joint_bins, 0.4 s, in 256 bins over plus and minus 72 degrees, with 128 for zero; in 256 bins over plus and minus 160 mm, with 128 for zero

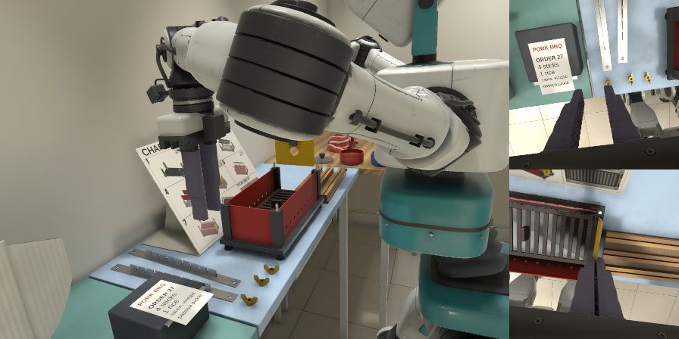R joints 123 43 -104 107 -65 92 -119, 414 -186 1058, 0 0 -100, 0 -100 0, 1. L joints 137 65 -119 112 113 -97 43, 385 324 1057, 0 0 -100, -1 -100 0, 30. Torso joints 347. Base. Camera 58 763 1279, 45 -85 -29, -89 -44 -8

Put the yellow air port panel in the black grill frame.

123 129 126 132 123 123 130 1 128 128 128 128 128 128 128 60 128 128 128 128
